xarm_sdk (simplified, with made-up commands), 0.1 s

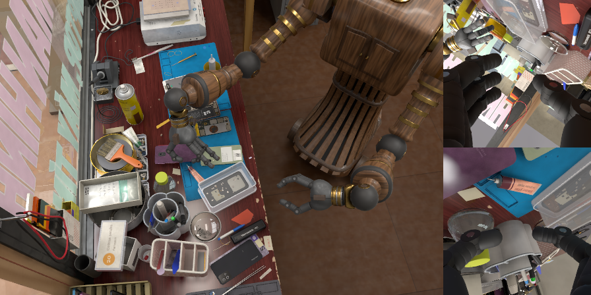R 769 -298 82, 38 41 -83, -41 88 25, 31, tips 0 -25 129, 23 103 129, 0 24 131, -23 99 133. L 698 41 164, 39 -85 -35, 69 53 -50, 36, tips 0 28 145, 23 -26 146, 0 -26 146, -23 -26 146. Camera 1149 167 1317, -36 -29 -89, -60 80 -2
right.set_servo_cartesian([768.7, -298.0, 82.4, 163.2, 30.4, -163.6])
right.set_gripper_position(210)
right.move_thumb(0.0, -25.2, 129.0)
right.move_index(23.0, 102.7, 129.1)
right.move_middle(0.0, 23.7, 131.0)
right.move_ring(-23.0, 98.7, 132.6)
left.set_servo_cartesian([697.8, 40.9, 164.0, -125.3, 52.2, 175.7])
left.set_gripper_position(242)
left.move_thumb(0.0, 27.5, 145.0)
left.move_index(23.0, -26.0, 146.5)
left.move_middle(0.0, -26.1, 146.5)
left.move_ring(-23.0, -26.1, 146.5)

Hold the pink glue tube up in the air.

right.set_servo_cartesian([768.9, -302.8, 69.9, 168.3, 24.4, -149.7])
right.set_gripper_position(213)
right.move_thumb(0.0, -25.3, 129.6)
right.move_index(23.0, 102.3, 128.8)
right.move_middle(0.0, 23.6, 131.0)
right.move_ring(-23.0, 102.0, 129.2)
left.set_servo_cartesian([698.3, 40.7, 163.8, -125.3, 52.2, 175.7])
left.set_gripper_position(243)
left.move_thumb(0.0, 27.7, 145.1)
left.move_index(23.0, -26.4, 146.5)
left.move_middle(0.0, -26.4, 146.5)
left.move_ring(-23.0, -26.4, 146.5)
